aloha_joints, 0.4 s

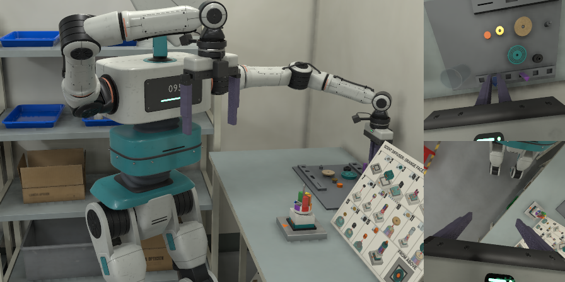R joints 133 22 -104 85 -51 98 -120, 431 -92 1166, 0 0 -100, 0 100 0, 128. L joints 89 76 -107 48 102 -76 31, 391 697 844, 0 0 -100, -87 50 0, 15. Torso joints 353. Base. Camera 1350 -830 1514, -74 60 -31, 62 78 1
[1.549, 1.321, -1.869, 0.834, 1.787, -1.334, 0.536, 0.12, 2.316, 0.389, -1.815, 1.478, -0.897, 1.702, -2.094, 1.00, 0.353, 0.000, 0.000, 0.000]

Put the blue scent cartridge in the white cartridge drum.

[1.719, 1.414, -1.790, 1.079, 1.627, -1.516, 0.667, 0.05, 2.316, 0.389, -1.815, 1.478, -0.898, 1.702, -2.094, 1.00, 0.353, 0.000, 0.000, 0.000]
